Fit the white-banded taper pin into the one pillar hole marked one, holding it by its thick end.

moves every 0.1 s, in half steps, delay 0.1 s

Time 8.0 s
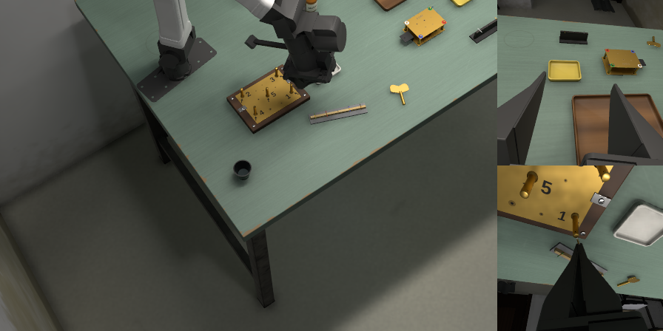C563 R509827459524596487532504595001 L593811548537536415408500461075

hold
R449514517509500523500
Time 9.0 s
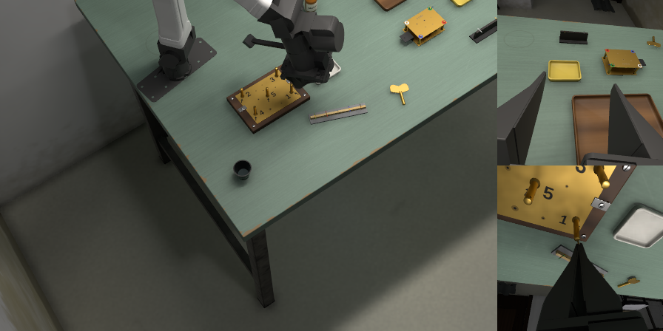C563 R507827460524596488532503595001 L593811547537536414408500461075

R258502579534500603500
hold
hold
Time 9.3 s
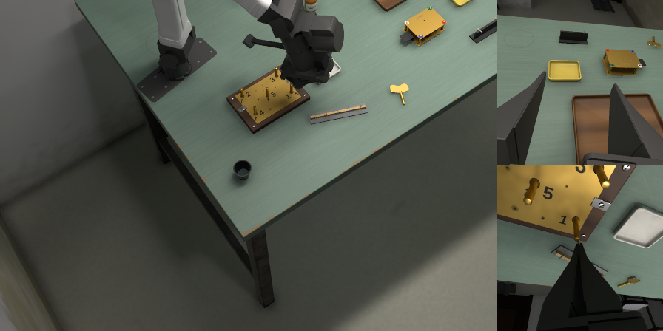C563 R507827460524596489533503594001 L593811548537536415408500461075

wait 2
R264502575532500602500
R291506566528500590500
R324512552523500573500
R358514542518500558500
R393514534513498544500
R427512523508498529500
R462508511505500515500
R494500500500500500500
R519492495495498490500
R524490494494498487500
R523490491
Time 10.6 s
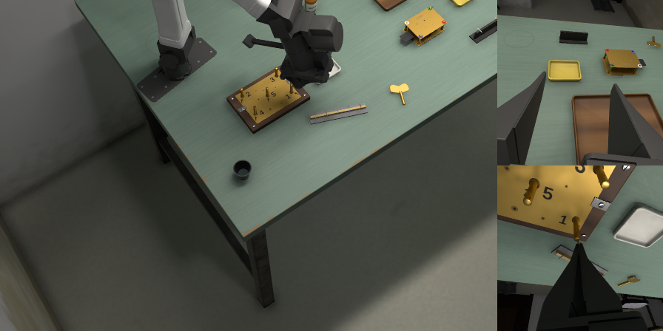C563 R508827459526595487533504594001 L593811548537536414408500461075

hold
hold
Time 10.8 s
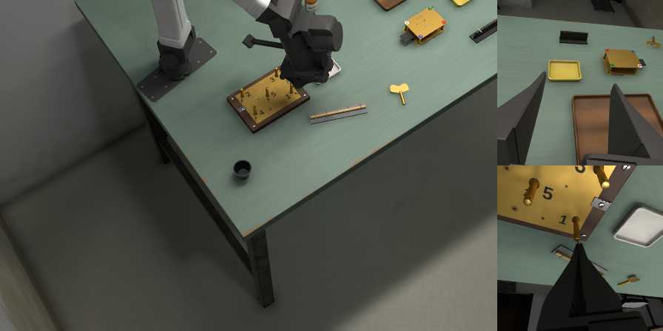C563 R508827459526596487533503594001 L593811547537536414408500461075

R507496498500498496500
R490500503501498503500
R475504510504498512500
R456508513507500520500
R438510517509500527500
R422512526511498534500
R402514533514498542500
R378516539519500552500
R344514550522500566500
R307510563527498581500
R273504572532500596500
R245498580535500610500
R225492586538500619500
R211488589540500625500
R211484589540500625500
R212482591
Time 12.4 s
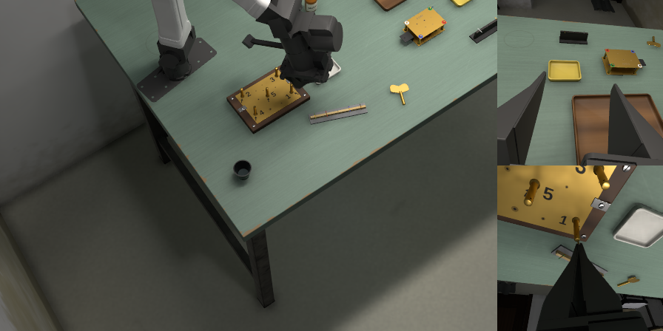C563 R508827459526596487533504594001 L593811547537536414408500461075

R211482589539500626500
hold
R212482591
hold
hold
R500500500500500500500
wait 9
R469508514507498515500
R452510520510498523500
